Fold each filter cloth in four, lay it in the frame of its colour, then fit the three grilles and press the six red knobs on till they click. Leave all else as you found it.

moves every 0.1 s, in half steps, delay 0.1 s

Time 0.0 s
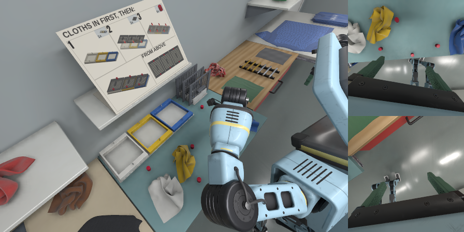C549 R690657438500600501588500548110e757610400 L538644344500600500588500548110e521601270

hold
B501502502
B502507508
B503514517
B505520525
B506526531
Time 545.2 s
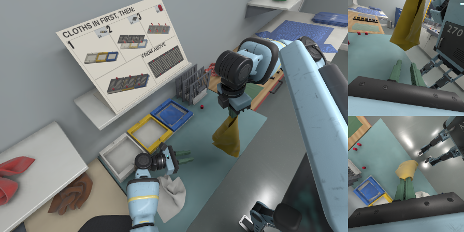C549 R543611343520598507536500407002e598576375 L503663330590531530531500405025e472641239

hold
hold
hold
hold
hold
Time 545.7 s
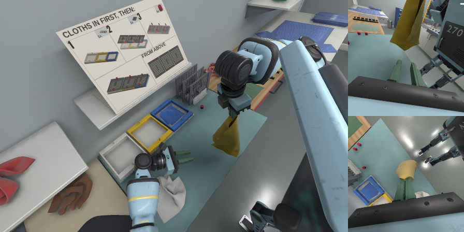C549 R543611343520598507536500407002e598576375 L503663330590531530531500405025e472641239

hold
hold
hold
hold
hold
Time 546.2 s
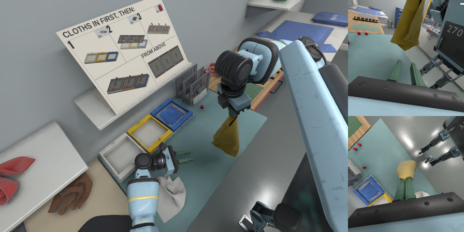C549 R543611343520598507536500407002e598576375 L503663330590531530531500405025e472641239

hold
hold
hold
hold
hold
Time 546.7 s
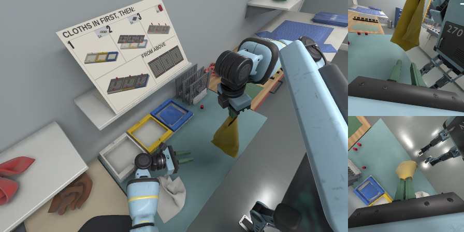C549 R543611343520598507536500407002e598576375 L503663330590531530531500405025e472641239

hold
hold
hold
hold
hold
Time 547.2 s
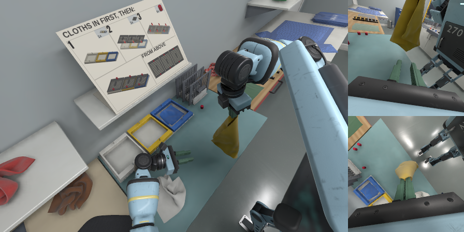C549 R543611343520598507536500407002e598576375 L503663330590531530531500405025e472641239

hold
L499500503500502500500
hold
L501496506499506503500
L503492508500508507500
L504488514499514510500
L504486518499520513500
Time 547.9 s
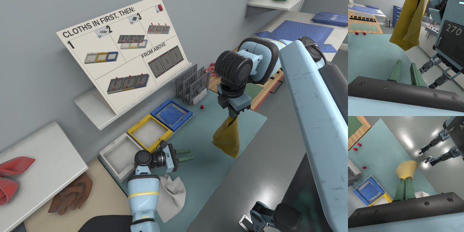C549 R543611343520598508536500407002e598576375 L504662332591534525526501404025e473639245

L505484523500522514500
L506482525498524515497
L507480526498524515500
L507480526498524515500
L510482524499526517500
